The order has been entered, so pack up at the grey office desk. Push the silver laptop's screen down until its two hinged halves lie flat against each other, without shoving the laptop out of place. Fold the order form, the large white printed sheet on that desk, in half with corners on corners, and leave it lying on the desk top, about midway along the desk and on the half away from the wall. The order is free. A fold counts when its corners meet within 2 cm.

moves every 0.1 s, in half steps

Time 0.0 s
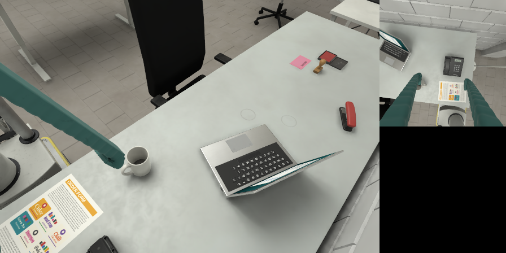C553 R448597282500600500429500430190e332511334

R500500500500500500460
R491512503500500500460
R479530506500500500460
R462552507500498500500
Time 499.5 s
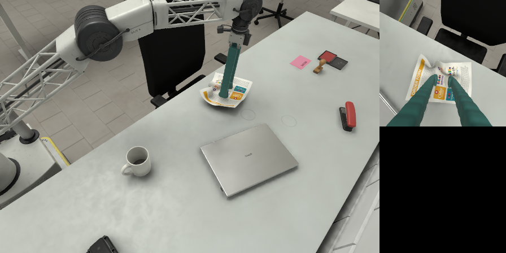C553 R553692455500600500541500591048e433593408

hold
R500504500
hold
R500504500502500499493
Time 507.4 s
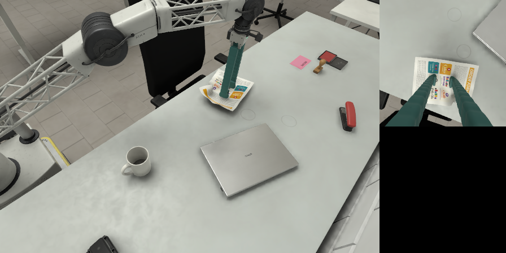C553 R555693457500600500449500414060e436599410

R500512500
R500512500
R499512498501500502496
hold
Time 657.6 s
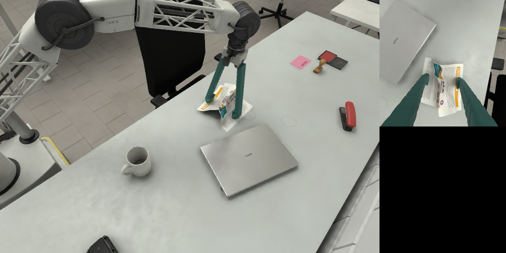C553 R546693427500600500423500564124e424572391

hold
R500504500
hold
R498504501500500500492
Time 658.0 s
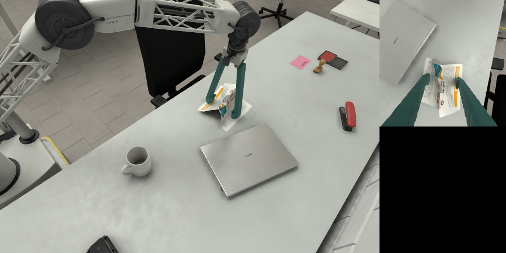C553 R546693427500600500423500564118e424572391

hold
hold
R499504498
R499504498500500500492
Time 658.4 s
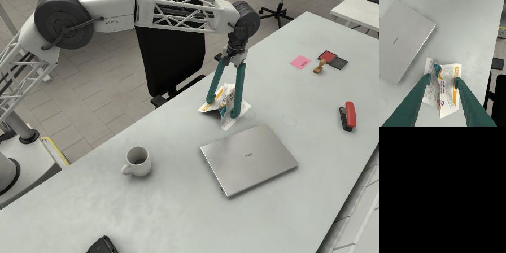C553 R546693427500600500423500564110e424572391

R500504500
hold
hold
R500504500500500500493
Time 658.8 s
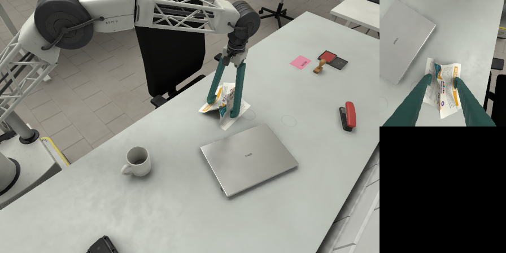C553 R546693427500600500423500564103e424572391

hold
hold
hold
R500504500500500500492
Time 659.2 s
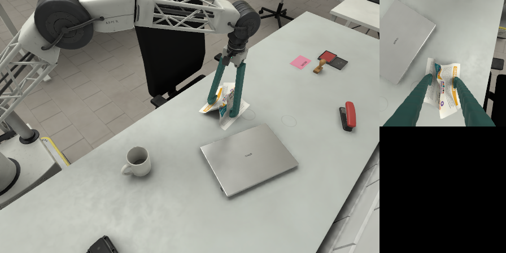C553 R546693427500600500423500564096e424572391

hold
R500504500
hold
hold
hold
hold
R499504498
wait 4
R500504500499500498490
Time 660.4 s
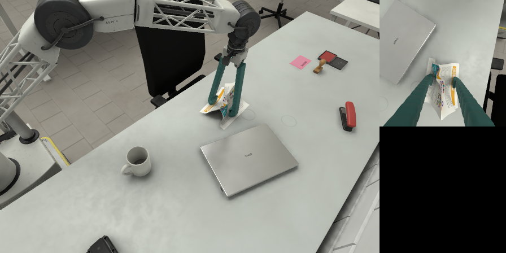C553 R546693427500600501423500564090e424571391

hold
R499502498
R499502498498500501500
hold
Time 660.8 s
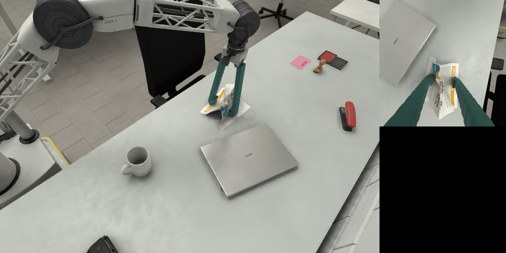C553 R546693427500600500423500564083e424571391

hold
R500504500500500500491
hold
R500504500
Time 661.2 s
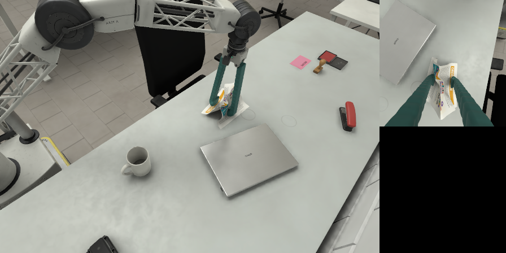C553 R546693427500600500423500564073e424572391

hold
R500504500499500498490
R500502500
hold
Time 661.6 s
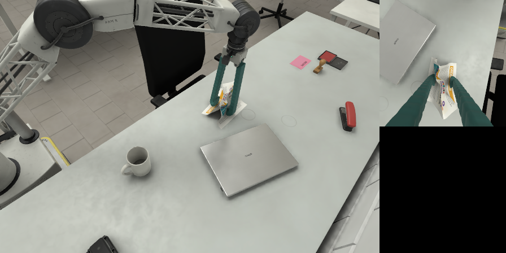C553 R546692427500600500423500564062e423571391

hold
R500504500500500500491
hold
hold
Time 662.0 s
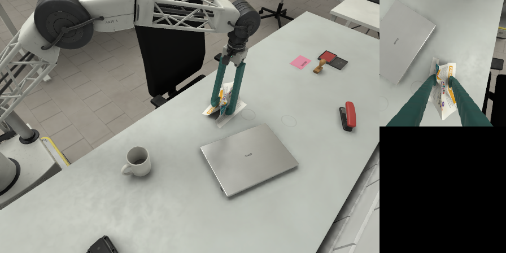C553 R546692427500600500423500564054e424571391

R500502500
R500502500500500500490
R500504500
hold
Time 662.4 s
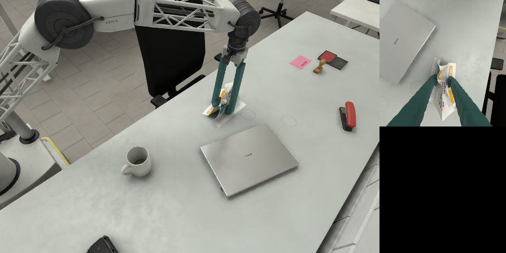C553 R546692427500600500423500564044e424572391

R499504498
hold
R500502500
hold
R500504500
hold
hold
R500504500500500500490
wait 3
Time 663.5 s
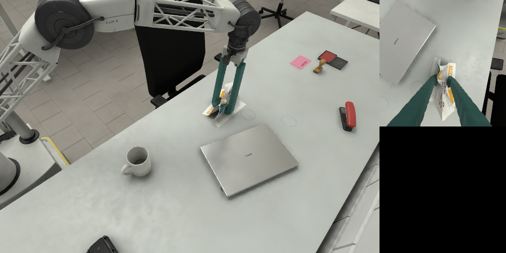C553 R546692427500600500423500564039e424572391

hold
hold
R500504500500500500490
R500502500
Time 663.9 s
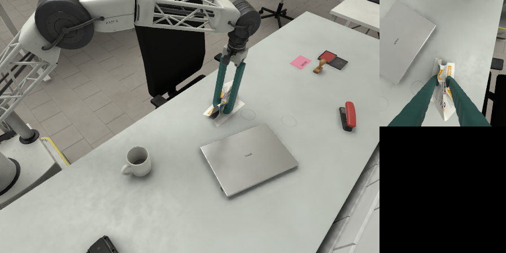C553 R546692427500600500423500564027e424572391

R500502500500500500490
R500502500500500500490
R500500500500500500490
R500498500
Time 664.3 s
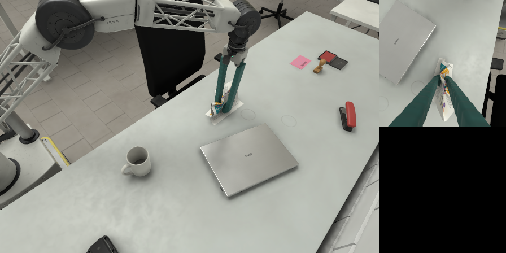C553 R546692427500600500423500564012e424572391

R500496500500500500494
R500494500
R498494501
R497494499
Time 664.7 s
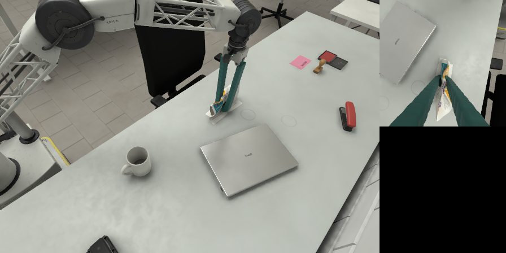C553 R546691427500600500423500564004e424572391

R499490498
R499488498
R500486500
R500482500
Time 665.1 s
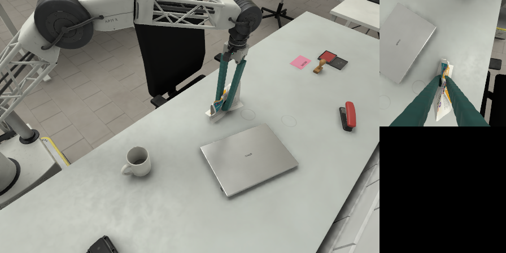C553 R546689427500600500423500564004e424571391

R500478500
R500472500
R498466501
R498464501
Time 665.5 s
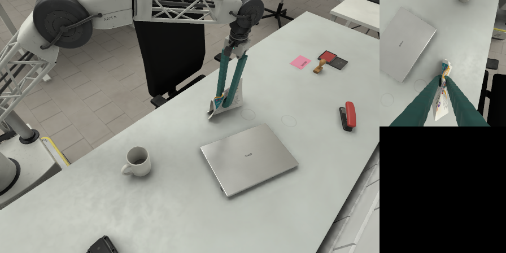C553 R546683427500600500423500564004e423571391

R500466500
R499474498
R499478498
R500486500
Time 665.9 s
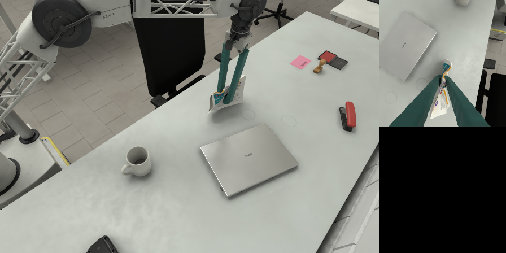C553 R546678427500600500423500564004e423570391

R500494500
hold
hold
R498498501500494500500
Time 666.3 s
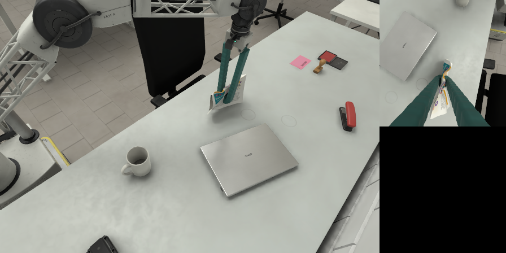C553 R546677427500600500423500564004e423571391

R498496501500488500500
R497492503500482500500
R496490506500474500500
R496488506500468500500
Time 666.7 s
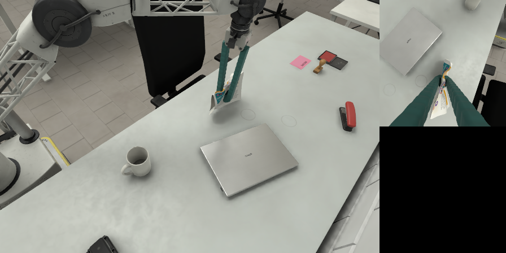C553 R546676428500600500414500551004e423570391

R496486506500464500500
R496484508500462500500
R496484508500462500500
R496486508500462500500
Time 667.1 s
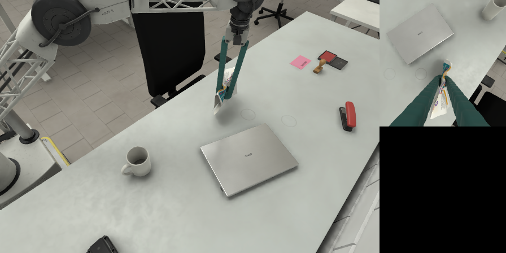C553 R545673429500600500403500526004e422570392

R495486508500462500500
R495486508502462499500
R496486508501464497500
R497486510501464496500
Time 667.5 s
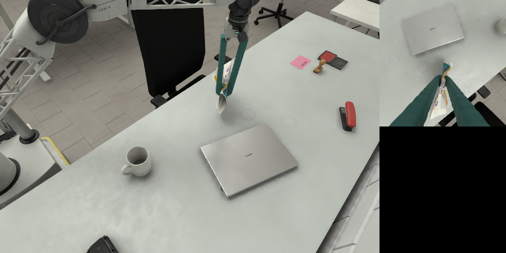C553 R545671431501600500400501502004e421568393

R497486514500462494500
R499486515501464491500
R502486516503466486500
R506484521506470481500
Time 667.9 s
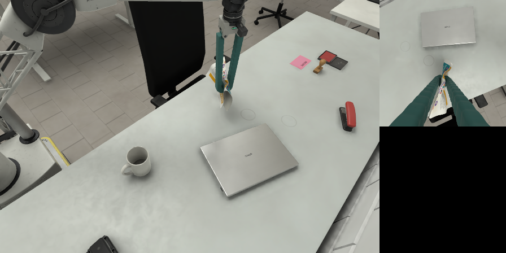C553 R545668435509600502404509474004e415562393

R507484525507476474500
R510488528510486469500
R513488529513494465500
R513492529516498462500
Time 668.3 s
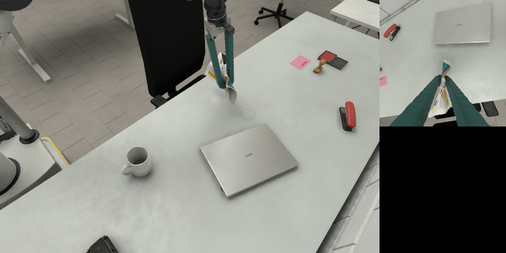C553 R547666441529595510411531466004e399547389

R513492529516498462500
R513490529516500462500
R517496530514500463500
R516498526514500463500
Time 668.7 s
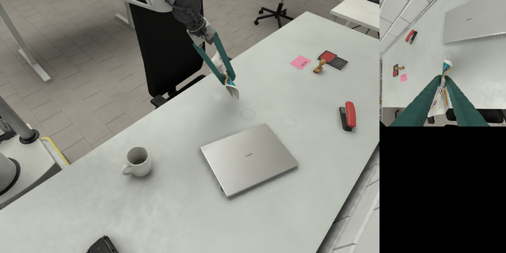C553 R550665446550585518421553469004e383535385

R516500526516500462500
R517502524517500464500
R519502523517500464500
R519506523515500465500
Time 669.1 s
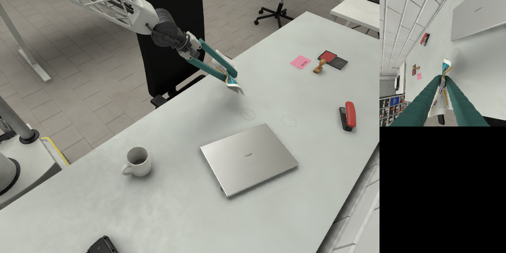C553 R555666452571565527440576477004e377531384

R518506521514502463500
R519508523514500463500
R521510522514500463500
R521512522516500462500
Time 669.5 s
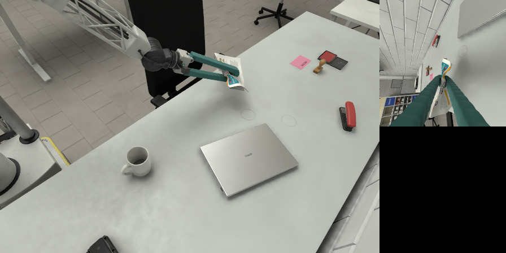C553 R559667456585542532461591485004e381534388

R520512520515500465500
R520518518514500467500
R516522515511498472500
R510532511508498480500
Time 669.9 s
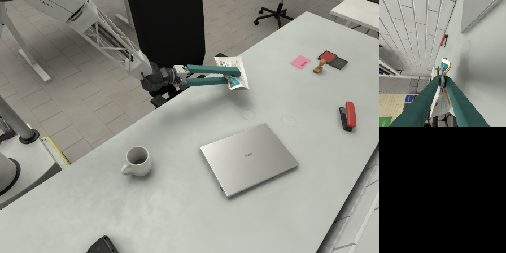C553 R562672460591522535480598492004e394544394

R507532506506500487500
R504536505
R503538503
R503536501
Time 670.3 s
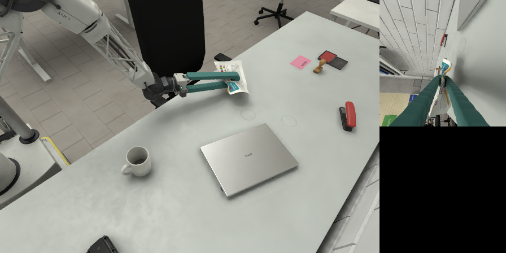C553 R563679461592517535484598494004e401551397

R503538501
R503536501
R501530502
R500518500
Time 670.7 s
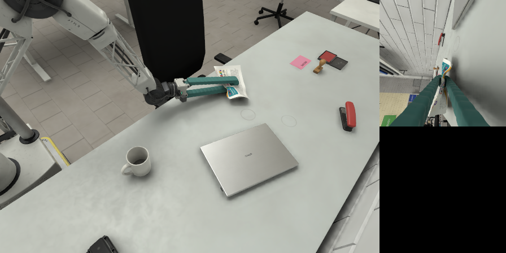C553 R563686461592517535484598494004e406556399

hold
hold
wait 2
R500496500500500500508
R500494500500500500516
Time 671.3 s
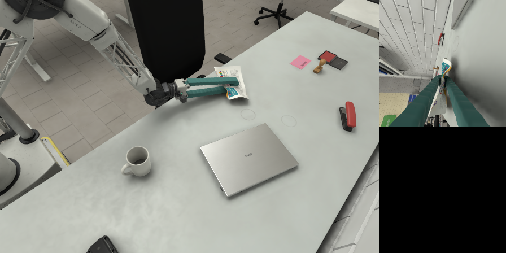C553 R564686461592517535484598494004e407557400

R500492500
R500492500500500500524
R503492501
R503492501500500500528
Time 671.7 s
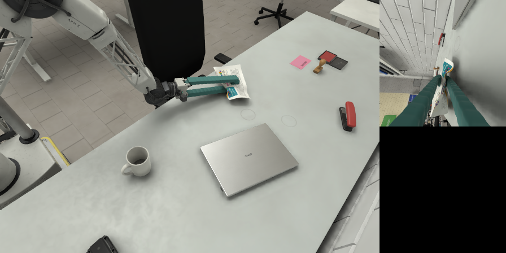C553 R564685461592517535484599494016e406556399

R500492500
R500492500500500500519
R502492499
R502494499500500500511
